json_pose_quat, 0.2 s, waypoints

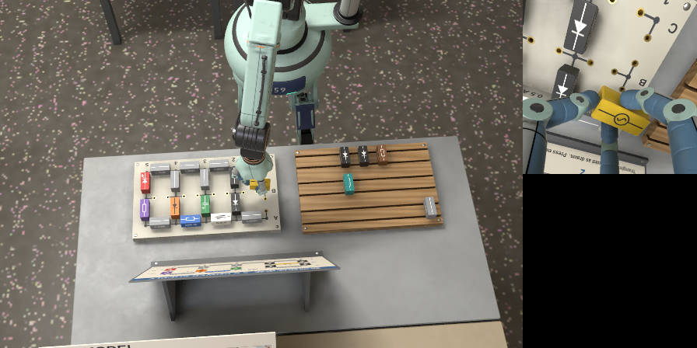R 420 -103 889, -1 1 -100, 14 99 1, 25, tips 0 -20 145, 17 10 146, -18 10 146. Base. Camera 1230 -128 2478, -46 2 -89, 7 100 -1
{"arm": {"position": [0.420, -0.103, 0.889], "rotation": [0.004, -0.071, -0.997, -0.004], "gripper": 0.025, "thumb": [0.000, -0.020, 0.145], "index": [0.017, 0.010, 0.146], "middle": [-0.018, 0.010, 0.146]}, "base": [0.000, 0.000, 0.000]}

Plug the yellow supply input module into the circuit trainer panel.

{"arm": {"position": [0.412, -0.126, 0.874], "rotation": [0.004, -0.002, -1.000, -0.004], "gripper": 0.010, "thumb": [0.000, -0.014, 0.143], "index": [0.009, 0.005, 0.142], "middle": [-0.009, 0.005, 0.142]}}
